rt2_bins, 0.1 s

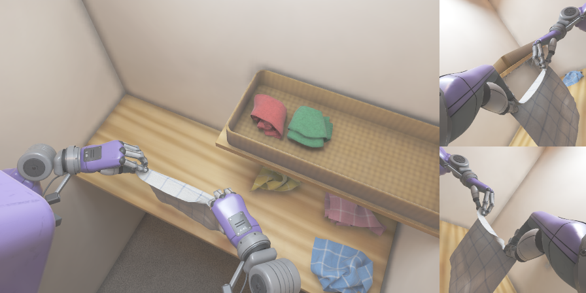R 435 -66 1042, 37 49 -79, 46 64 61, 0, tips 17 44 124, 22 54 127, 5 46 124, -12 47 122. L 438 139 1042, 36 -50 -79, -46 64 -61, 0, tips 12 -41 125, 17 -52 126, 3 -50 125, -13 -47 122. Base. Camera 232 -213 1748, 42 26 -87, 44 -90 -5

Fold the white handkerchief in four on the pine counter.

0 128 128 128 128 128 128 254 128 128 128 128 128 128 128 128 128 128 128 128 128 128 128 128 128 128 255 128 128 128 128 128 128 128 128 128 128 128 128 128 128 128
